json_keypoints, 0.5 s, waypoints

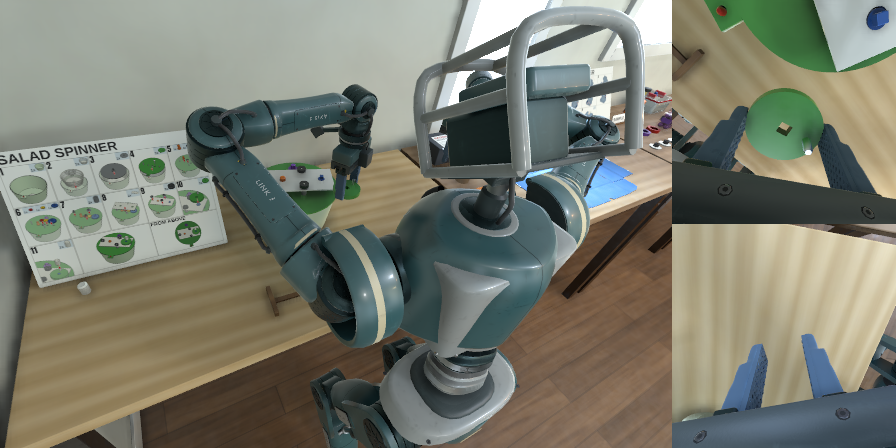R 359 -294 203, 0 0 -100, -93 -38 0, 34. L 361 43 198, -1 1 -100, 58 -82 -1, 66. Base. Camera -211 410 695, 63 -38 -68, -45 -89 9
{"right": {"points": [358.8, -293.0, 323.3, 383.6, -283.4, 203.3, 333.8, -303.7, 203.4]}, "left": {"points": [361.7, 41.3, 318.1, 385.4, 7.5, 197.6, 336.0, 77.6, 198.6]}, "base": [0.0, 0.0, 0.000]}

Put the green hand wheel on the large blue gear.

{"right": {"points": [359.0, -292.8, 323.2, 383.8, -283.3, 203.1, 334.0, -303.6, 203.3]}, "left": {"points": [443.9, 47.0, 306.5, 480.9, 38.2, 186.4, 407.2, 58.4, 186.6]}}
